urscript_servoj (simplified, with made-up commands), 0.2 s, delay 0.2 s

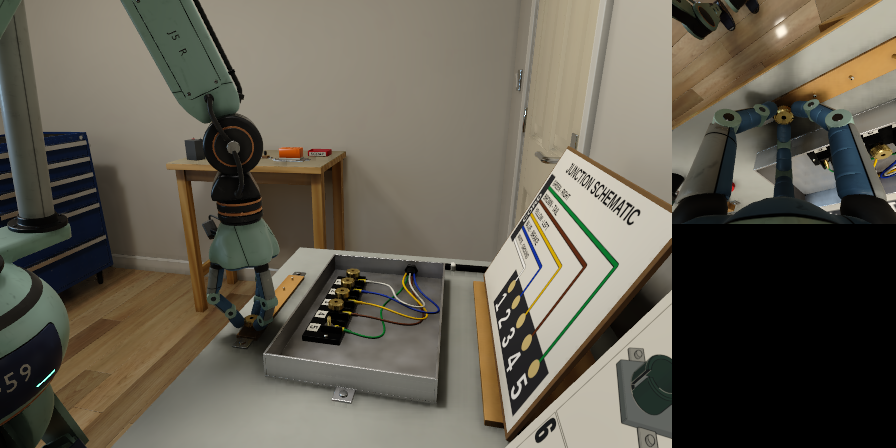R joints -22 26 126 -7 22 -2, 348 148 24, 0 0 -100, 86 51 0, 20, tips 0 -18 147, 16 9 147, -16 9 147. Torso joints 290. Base. Camera 622 -348 343, -26 91 -31, 96 26 -3
servoj([-0.3844, 0.4488, 2.1933, -0.1229, 0.3870, -0.0376])
rq_move(219)
set_thumb([0.000, -0.018, 0.147])
set_index([0.016, 0.009, 0.147])
set_middle([-0.016, 0.009, 0.147])
set_torso([0.290])
set_base([0.000, 0.000, 0.0000])

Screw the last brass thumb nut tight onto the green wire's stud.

rq_move(252)
set_thumb([0.000, -0.005, 0.140])
set_index([-0.001, 0.000, 0.137])
set_middle([0.000, 0.000, 0.137])
